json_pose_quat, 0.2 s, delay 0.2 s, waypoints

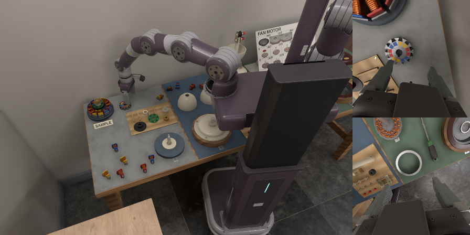R 234 -332 247, 0 0 -100, 0 -100 0, 94. L 380 608 48, 0 0 -100, 96 -30 0, 80. Base. Camera -665 403 967, 68 -3 -73, -8 -100 -3
{"right": {"position": [0.234, -0.332, 0.247], "rotation": [0.000, 1.000, 0.000, -0.001], "gripper": 0.094}, "left": {"position": [0.380, 0.608, 0.048], "rotation": [0.000, 0.805, 0.593, -0.001], "gripper": 0.080}, "base": [0.000, 0.000, 0.000]}

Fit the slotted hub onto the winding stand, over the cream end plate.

{"right": {"position": [0.234, -0.333, 0.247]}, "left": {"position": [0.366, 0.629, 0.048], "rotation": [-0.002, 0.705, 0.709, 0.002]}, "base": [0.000, 0.000, -0.001]}
